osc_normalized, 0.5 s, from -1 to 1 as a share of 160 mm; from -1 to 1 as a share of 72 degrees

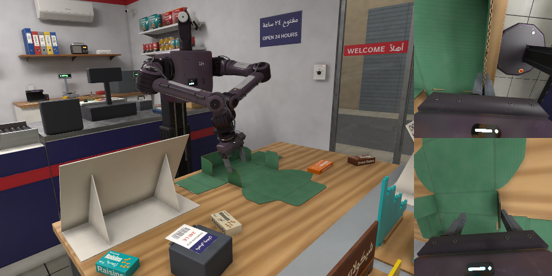R 565 -158 86, 9 29 -95, 3 -96 -29, 80. L 359 0 44, 0 0 -100, -100 0 0, 3. Base. Camera 1311 -960 493, -73 63 -25, 66 75 -5

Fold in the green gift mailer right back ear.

[0.006, 0.361, -0.254, -0.082, 0.056, 0.009, -0.45, 0.000, 0.000, 0.000, 0.000, 0.000, 0.000, 0.99, 0.000, 0.000, 0.000]
